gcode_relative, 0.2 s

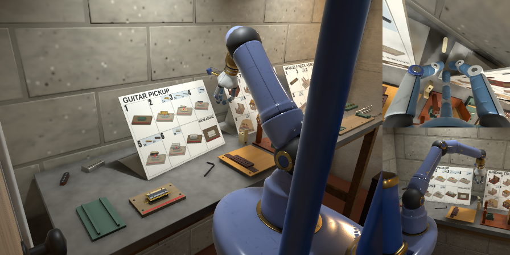R 649 -253 171, 38 -4 -93, 6 -100 6, 12, tips 0 -14 146, 12 7 146, -12 7 146. Base. Camera -268 526 529, 77 -52 -38, -55 -83 2

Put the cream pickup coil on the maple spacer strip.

G91 G1 X13.3 Y-2.5 Z-8.6 A0.4 B-0.2 C-2.2 S11.9
